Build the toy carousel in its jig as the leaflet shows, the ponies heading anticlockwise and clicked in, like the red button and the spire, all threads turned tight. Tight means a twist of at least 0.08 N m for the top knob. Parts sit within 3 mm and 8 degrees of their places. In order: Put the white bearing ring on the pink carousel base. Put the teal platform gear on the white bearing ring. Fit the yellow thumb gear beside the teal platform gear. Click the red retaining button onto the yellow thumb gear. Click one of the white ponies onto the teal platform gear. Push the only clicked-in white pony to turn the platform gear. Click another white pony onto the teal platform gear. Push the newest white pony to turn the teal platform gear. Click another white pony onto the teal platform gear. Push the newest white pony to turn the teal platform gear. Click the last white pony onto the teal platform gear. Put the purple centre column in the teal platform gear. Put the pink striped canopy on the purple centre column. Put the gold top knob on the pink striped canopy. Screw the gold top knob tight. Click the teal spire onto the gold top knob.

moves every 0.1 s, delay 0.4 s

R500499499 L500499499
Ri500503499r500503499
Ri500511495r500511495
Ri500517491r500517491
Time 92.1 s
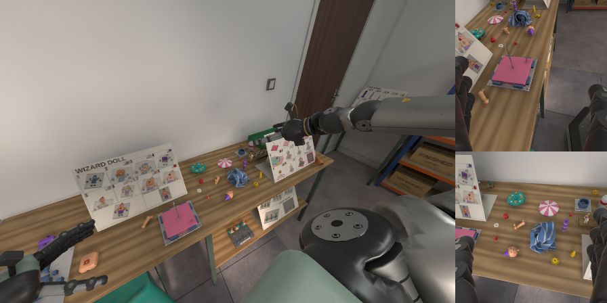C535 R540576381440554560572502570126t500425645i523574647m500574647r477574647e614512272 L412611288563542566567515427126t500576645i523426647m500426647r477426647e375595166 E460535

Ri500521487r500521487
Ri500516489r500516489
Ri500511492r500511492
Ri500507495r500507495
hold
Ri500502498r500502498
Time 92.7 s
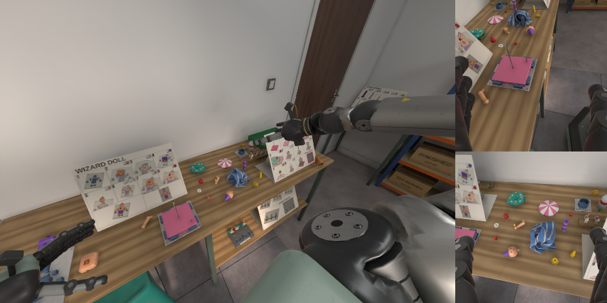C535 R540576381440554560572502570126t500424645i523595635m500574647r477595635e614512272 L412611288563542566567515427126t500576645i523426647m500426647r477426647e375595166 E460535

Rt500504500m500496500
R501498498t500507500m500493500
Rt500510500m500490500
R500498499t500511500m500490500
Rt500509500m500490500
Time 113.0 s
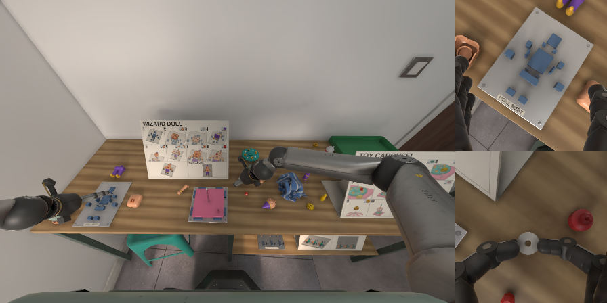C546 R516658355473587542576493564017t500479629i523584643m500514631r477591639e605575299 L359640310471582549586500551126t500576645i523426647m500426647r477426647e356554206 E500546

R498471473t500504498i500499500r500498501
R497476473500501500500i500497502m500494497r500496502
R495479471t500505498i500495503m500493496r500494503
R490479469500502500500i500494503r500493504e485476512
R481479467500504499500r500493504e467460523
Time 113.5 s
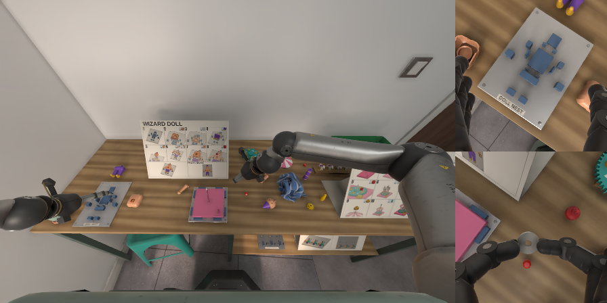C546 R514638344472586542577493564016t500479629i523587640m500513631r477590639e607566300 L359640310471582549586500551126t500576645i523426647m500426647r477426647e356554206 E500546

R474480469499506499500i500496502r500494503e450449526
R470486478499507499500e443450522
R469493488500507499500e442457516
R470497495500506500500e445463508
R470498497500507500500t500504498m500494497e444466503
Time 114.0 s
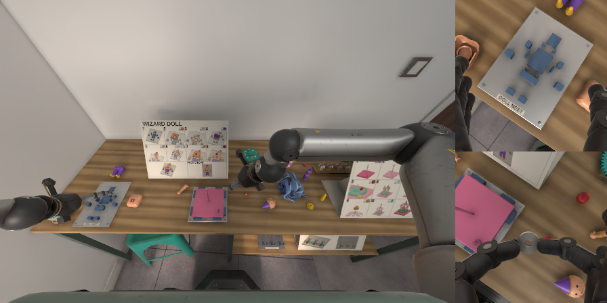C546 R508627328474586544580493560016t500480629i523580644m500513631r477581644e594549309 L359639310471582549586500551126t500576645i523426647m500426647r477426647e356554207 E500546

R466499494500508499500m500493497r500501500e437468499
R464500491500508499500i500501499m500494497r500502499e436473495
R475505491500505500500m500493497e456488495
R488509493500502500500m500494497
R498506497t500503499i500504498m500496498r500503499
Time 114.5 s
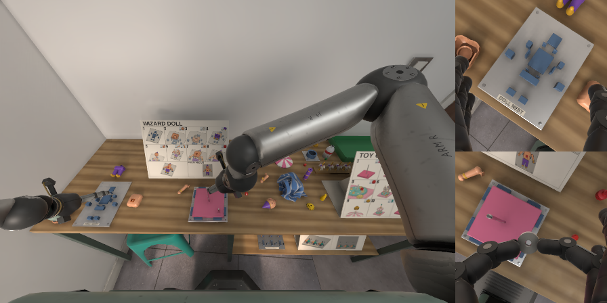C546 R491624323482586547587493548016t500480629i523579645m500513631r477578645e561528312 L359639310471582549586500551126t500576645i523426647m500426647r477426647e356554206 E500546

Ri500507497r500506497
Ri500508496r500507496
R500499498i500506496r500506496
hold
Ri500503498r500503498
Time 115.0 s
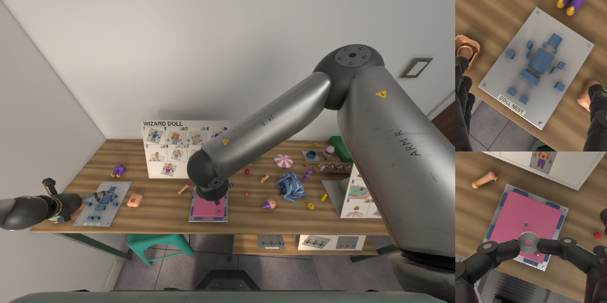C546 R482627320485587548590492543016t500479629i523581643m500513631r477582643e549526311 L360640310471582549586500551126t500576645i523426647m500426647r477426647e356554207 E500546

R499500503500500501500
R494502509501501502500
R492505511
R494510507501500501500
R498512503
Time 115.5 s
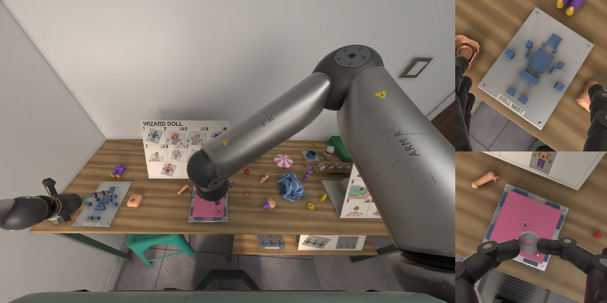C546 R481627320485587548590492543016t500480629i523589639m500513631r477589639e549526311 L359640310471582549586500551126t500576645i523426647m500426647r477426647e357554207 E500546

R500511500
R501509499
R501508499
R501506498
hold
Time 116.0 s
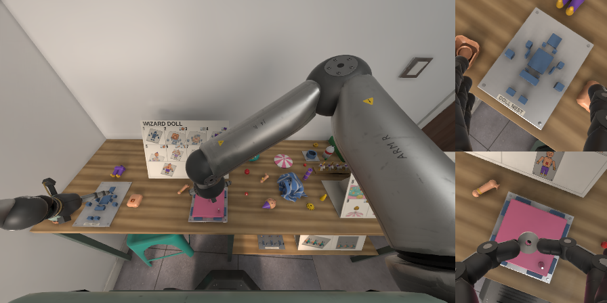C546 R478632325484586549591493542016t500480629i523590638m500513631r477589639e547531312 L359640310471582549586500551126t500576645i523426647m500426647r477426647e357554207 E500546

hold
R501499499
hold
R501501499501500500500
R501504499502500501500
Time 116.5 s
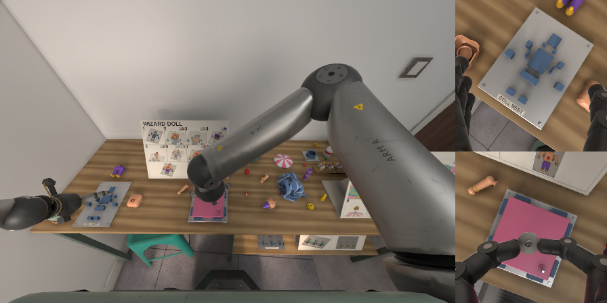C546 R478635325484586549590493542016t500480629i523590638m500514631r477589639e546533313 L359640310471582549586500551126t500576645i523426647m500426647r477426647e356554207 E500546

R501508499502500501500
R501511498503500501500
R501514498503500501500
R501518499503500502500
R501521499503500502500
R501523499
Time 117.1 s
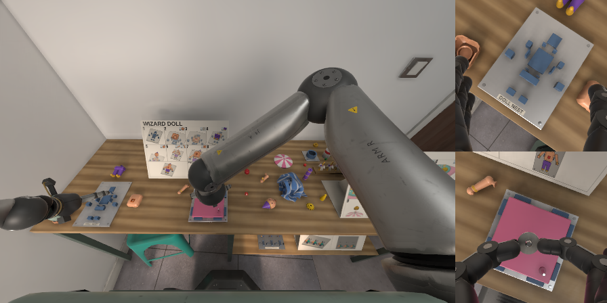C546 R478639325483584552591493542016t500480629i523590638m500514631r477589639e544535313 L359640310471582549586500551126t500576645i523426647m500426647r477426647e356554207 E500546

R501527499
R501530499
R501527499
R501521498
R501514498e503518502
